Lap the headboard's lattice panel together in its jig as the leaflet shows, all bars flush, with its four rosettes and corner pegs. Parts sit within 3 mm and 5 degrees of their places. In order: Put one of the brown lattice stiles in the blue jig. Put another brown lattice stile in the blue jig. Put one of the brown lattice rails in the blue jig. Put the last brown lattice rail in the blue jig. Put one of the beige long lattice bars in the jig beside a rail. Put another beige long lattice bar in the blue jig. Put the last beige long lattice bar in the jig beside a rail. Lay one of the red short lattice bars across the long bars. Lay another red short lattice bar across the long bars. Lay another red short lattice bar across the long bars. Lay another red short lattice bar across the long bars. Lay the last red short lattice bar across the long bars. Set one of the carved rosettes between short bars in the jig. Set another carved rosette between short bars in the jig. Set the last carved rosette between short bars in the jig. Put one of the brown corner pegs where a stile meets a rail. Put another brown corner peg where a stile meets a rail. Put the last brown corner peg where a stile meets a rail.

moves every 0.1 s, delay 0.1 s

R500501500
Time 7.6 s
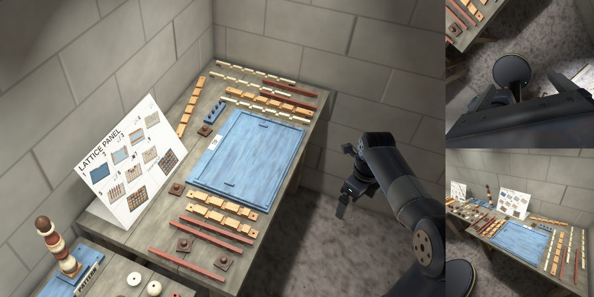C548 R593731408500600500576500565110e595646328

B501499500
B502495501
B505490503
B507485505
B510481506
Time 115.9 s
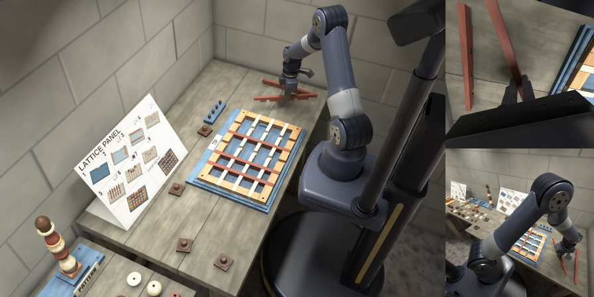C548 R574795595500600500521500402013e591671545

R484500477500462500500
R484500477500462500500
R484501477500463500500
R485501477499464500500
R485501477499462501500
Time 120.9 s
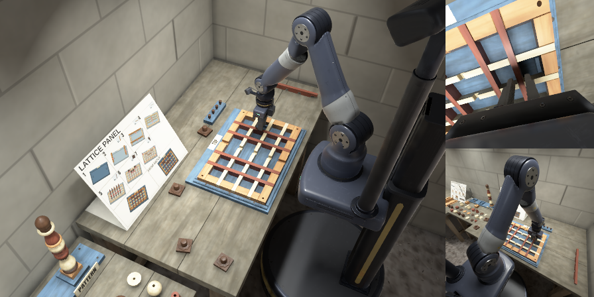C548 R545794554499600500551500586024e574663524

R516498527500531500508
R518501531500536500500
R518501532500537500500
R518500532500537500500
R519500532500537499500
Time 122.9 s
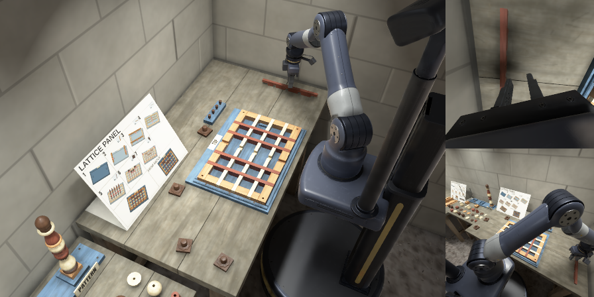C548 R582793622500600500489500401032e596682556

R513521522500527500500
R507520512500515500500
R502513504501506500500
R501506501
hold
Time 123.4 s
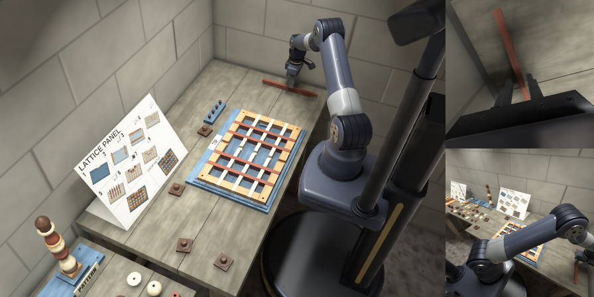C548 R587801630500600500456500410032e598693563

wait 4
R500500498
hold
hold
hold
R499507499
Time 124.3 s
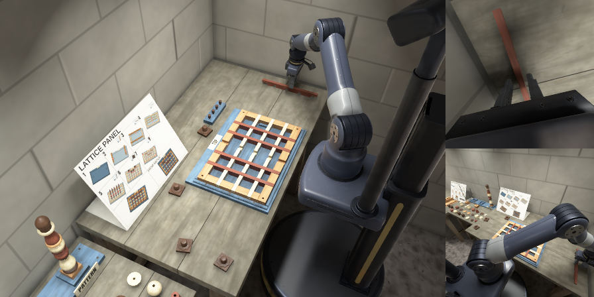C548 R587801630500600500457500410032e598692563

R499513499
R499514499
R500512499
R500509499
R501506499
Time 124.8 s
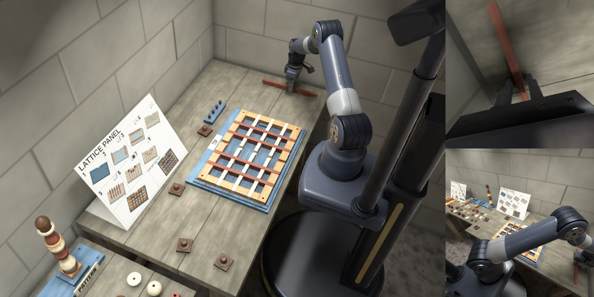C548 R587807630500600500457500410032e598696565

hold
R500501499
R500500499500500500468
hold
R500500500
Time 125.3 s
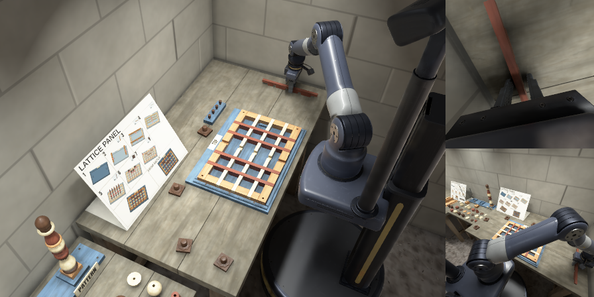C548 R587808629500600500457500410029e598697565

hold
R500501499
hold
hold
hold
R499492496500498500500
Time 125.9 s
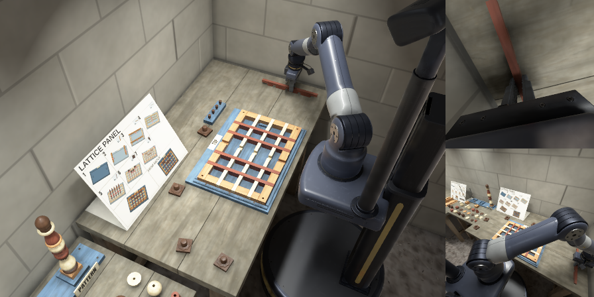C548 R587808630500600500457500410013e598697565

R496481492500494500500
R489469480500483500500
R483464467500473500500
R478471459500466500500
R477484457499464500500
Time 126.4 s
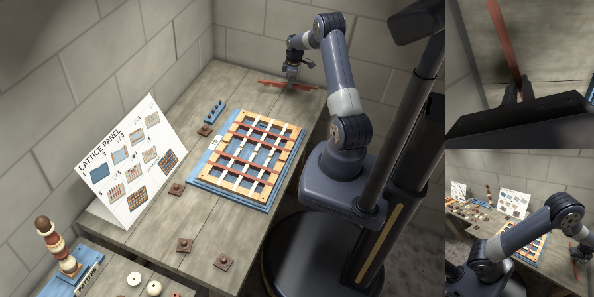C548 R581794619500600501486501401013e596684557

R477494455499463500500
R477498455500463500500
R477500455500463500500
R476501456499462500500
R476501456499462501500
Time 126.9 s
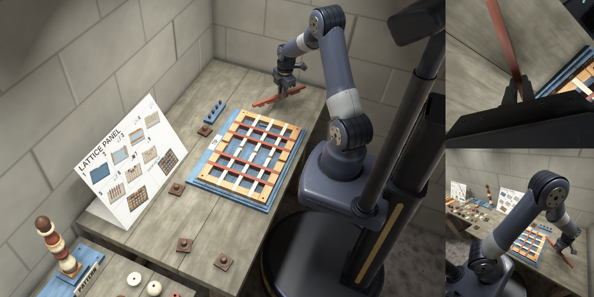C548 R568792595500600501554500416013e589671544

R477501456499463501500
R477500456500463500500
R477500456500463500500
R477501455499463500500
R477501456499463500500
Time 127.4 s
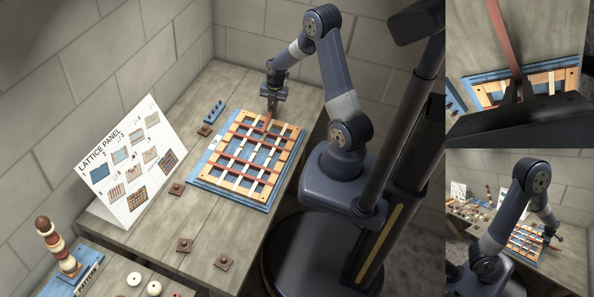C548 R555792571500600501596500472013e582665532

R476501456500462501500
R477501456500462501500
R477501456499463500500
R477501457499463500500
R477501457499463500500
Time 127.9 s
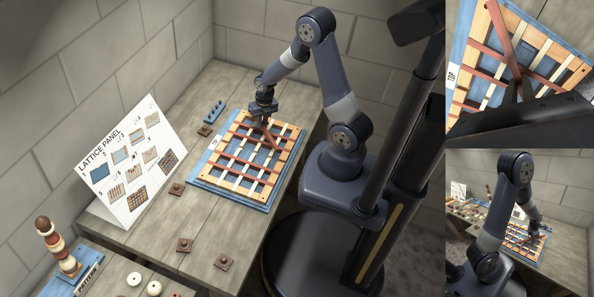C548 R542792546500600500591500542013e574661520

R478501457499464500500
R478505458499465501500
R480509463500469501500
R487512476500479500500
R495512489499490500500
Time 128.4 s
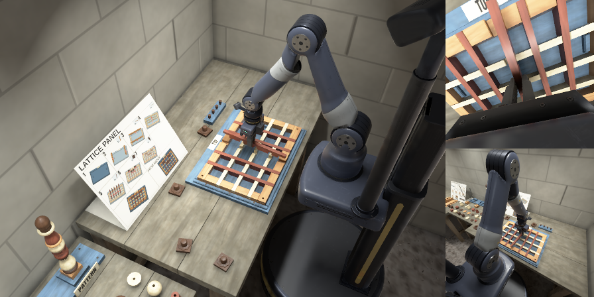C548 R531794524500600501548500588013e566661508

R499508497
hold
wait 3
R501501501
hold
R501501501
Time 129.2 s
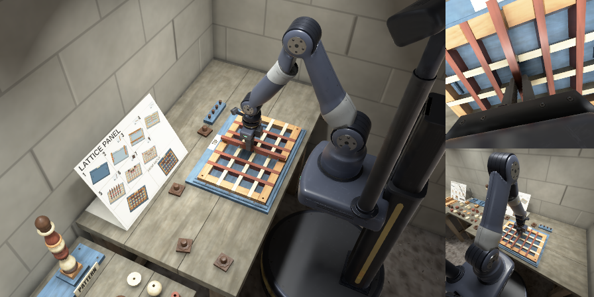C548 R530797523500600500544501590013e563663508

hold
hold
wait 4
R501505500
R500509501
R500510501
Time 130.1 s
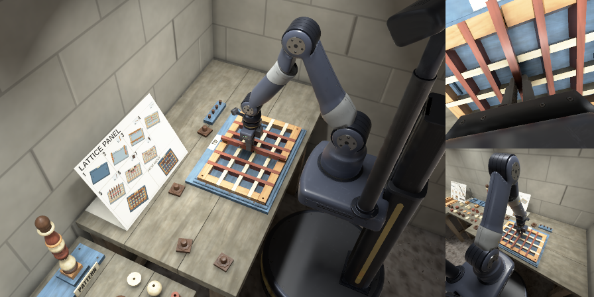C548 R530799523500600499544501590013e561664509

R500508500
R501507500
R501506500
R500506500
R501506500500500500500
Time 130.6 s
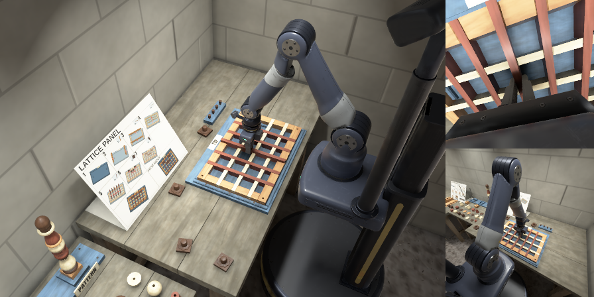C548 R530803523500600500544501590013e559667510

R501507500
R501507500
hold
hold
R500503500500500500511
hold
